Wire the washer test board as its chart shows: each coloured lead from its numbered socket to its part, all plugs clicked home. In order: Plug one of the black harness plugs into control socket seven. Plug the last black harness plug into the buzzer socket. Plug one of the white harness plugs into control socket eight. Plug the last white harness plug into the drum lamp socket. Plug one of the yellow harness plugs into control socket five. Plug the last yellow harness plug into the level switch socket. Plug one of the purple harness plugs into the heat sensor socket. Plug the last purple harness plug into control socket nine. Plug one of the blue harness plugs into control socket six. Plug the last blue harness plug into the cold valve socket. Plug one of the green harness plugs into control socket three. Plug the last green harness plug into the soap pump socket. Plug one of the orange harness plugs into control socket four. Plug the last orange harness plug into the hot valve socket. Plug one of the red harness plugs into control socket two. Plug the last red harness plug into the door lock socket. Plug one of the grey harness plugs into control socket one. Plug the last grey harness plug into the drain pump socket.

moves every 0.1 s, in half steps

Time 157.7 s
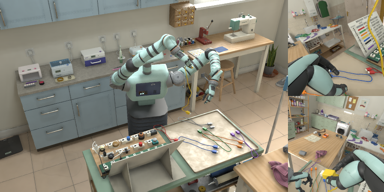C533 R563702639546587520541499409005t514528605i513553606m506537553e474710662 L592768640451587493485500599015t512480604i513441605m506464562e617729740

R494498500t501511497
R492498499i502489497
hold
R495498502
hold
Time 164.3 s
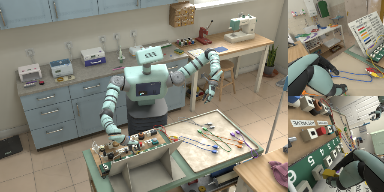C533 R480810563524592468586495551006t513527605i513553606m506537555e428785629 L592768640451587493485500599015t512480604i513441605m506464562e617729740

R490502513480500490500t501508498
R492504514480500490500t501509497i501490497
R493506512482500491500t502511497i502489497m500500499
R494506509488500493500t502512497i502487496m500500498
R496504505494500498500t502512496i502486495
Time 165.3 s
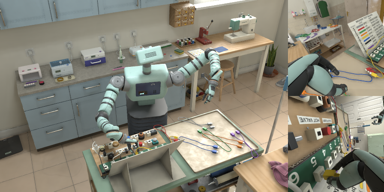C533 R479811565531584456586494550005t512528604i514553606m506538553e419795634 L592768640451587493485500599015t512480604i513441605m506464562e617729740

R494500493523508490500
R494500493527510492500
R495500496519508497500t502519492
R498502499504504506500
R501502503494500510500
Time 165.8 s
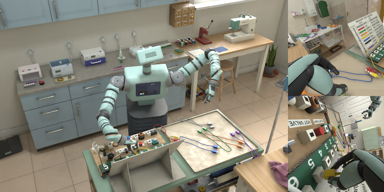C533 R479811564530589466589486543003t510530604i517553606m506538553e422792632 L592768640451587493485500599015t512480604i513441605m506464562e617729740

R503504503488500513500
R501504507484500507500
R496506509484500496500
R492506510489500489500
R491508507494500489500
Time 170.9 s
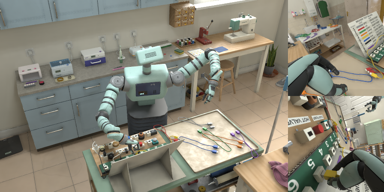C533 R479811564524589462593490536005t509527605i513553606m506537555e420792633 L592768640451587493485500599015t512480604i513441605m506464562e617729740

R495506513480500490500t502509497i502490497e470530520
R495508511484500491500t502511497i501489497m500501499e475526518
R495506507491500496500t503512497i501487496
Rt504513496m500501498
Rt505514496i503485495
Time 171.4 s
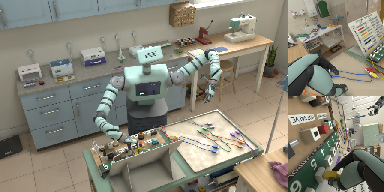C533 R479812566528584454592490537005t508528604i513553606m506538554e415798637 L592768640451587493485500599015t512480604i513441605m506464562e617729740

hold
R497502501501500498500t505517494i503482493
R498506499506500491500t506527488i504472487m500499501
R496508498507500488500t507533482i506466481
R494508498506500491500m499500500
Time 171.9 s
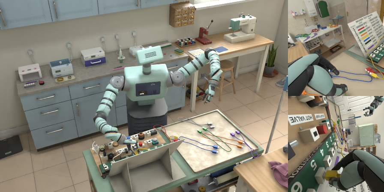C533 R479812565533584456591483537002t507530603i513553606m506537554e415799637 L592768640451587493485500599015t512480604i513441605m506464562e617729740

R494508498t509532483m500501499
R496510498
R496512500
R497514501
R498514499
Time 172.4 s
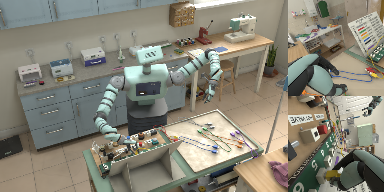C533 R479813566534583457591482536002t507531603i513553606m506538553e415799637 L592768640451587493485500599015t512480604i513441605m506464562e617729740

R499514497
R500516496
R498516495t512530484
R496518494
R493518495
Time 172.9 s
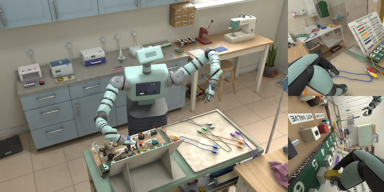C533 R479813565534583456591482536002t507532603i513555606m506538553e416799637 L592768641451587493485500599015t512480604i513441605m506464562e617729740

R493518497t510530484i507464480
R494520498
R494520500
R496518498
hold
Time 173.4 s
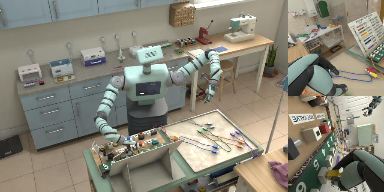C533 R478814565534583456591481536001t505533602i513555606m506538553e415800637 L592768641451587493485500599015t512480604i513441605m506464562e617729740

hold
R494516498502500494500
R492514499504500484500
R490512498505500483500
R492508499506500485500
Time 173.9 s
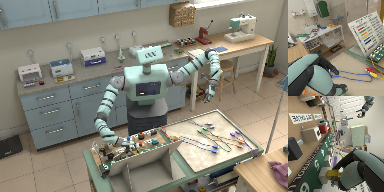C533 R478815565543580458589471535001t505533602i513555606m506538553e415802639 L592768640451587493485500599015t512480604i513441605m506464562e617729740

R492508499504500491500
R490510498
R489512500
R490512503t511527486
R495512502
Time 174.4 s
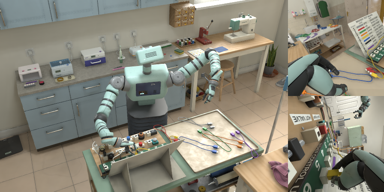C533 R477815566546579459588468535000t505534602i513556606m506538553e415803639 L592768640451587493485500599015t512480604i513441605m506464562e617729740

R497514501
hold
R499512497
R498514495
R494514493
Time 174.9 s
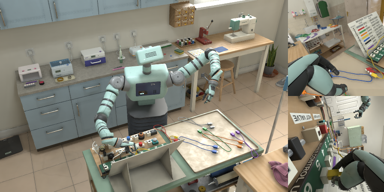C533 R478815565546579459588468535000t505535602i513556606m506538553e415804639 L592768640451587493485500599015t512480604i513441605m506464562e617729740

R491514496
R490516498
hold
R491516501
R495516502
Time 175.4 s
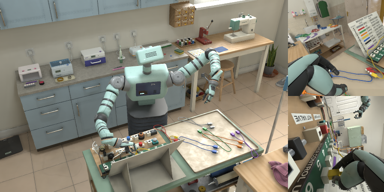C533 R477816566546579459588467535000t504536601i513557606m506538553e415804639 L592768640451587493485500599015t512480604i513441605m506464562e617729740

hold
hold
R494514498
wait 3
R497504501t512519491i506467485
R498494504t511513495i504473489
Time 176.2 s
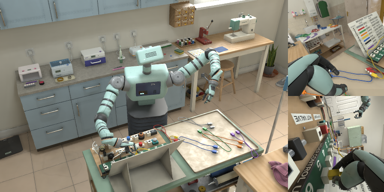C533 R478815566546579459588468535000t504535601i513557606m506538553e415804639 L592768640451587493485500599015t512480604i513441605m506464562e617729740

R497492503t510510497i503477492
R497490503t509508498i503481494
Rt507507499i502483496
Rt506507498i502486496
Rt505507499i501488497
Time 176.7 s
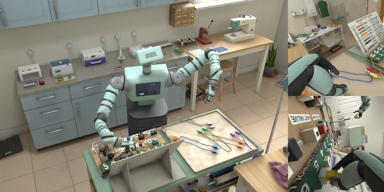C533 R478814566545579459588468535003t506531603i513555607m506538553e414803639 L592768640451587493485500599015t512480604i513441605m506464562e616729740

Rt505506499i501489497
Rt504505499i501492498
Rt501502499i500497499
Rt500500499i500501500
Rt500499500i500501500
Rt500498500i500501500
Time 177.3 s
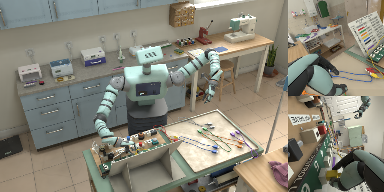C533 R477814566545579459588468535006t506529603i513558607m506538553e414803639 L592768640451587493485500599015t512480604i513441605m506464562e616729740

Rt500497500i500501499
Rt501494500i500504499m500500501
Rt504492501i500504499m500499504
Rt505493501i500502499m500500505
Ri499499500m500500505
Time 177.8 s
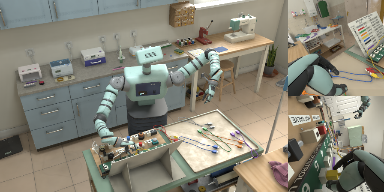C533 R477814566545579459588468535015t510522604i513561605m506537556e414803639 L592768640451587493485500599015t512480604i513441605m506464562e616729740

Rt503498500m500500505
Ri500498500
R497494503m500499503 L501498503500498500500
R488478513500502500500 L511500509502490501500e498500506
R475456524502504501500 L526502517503480499500e492498519
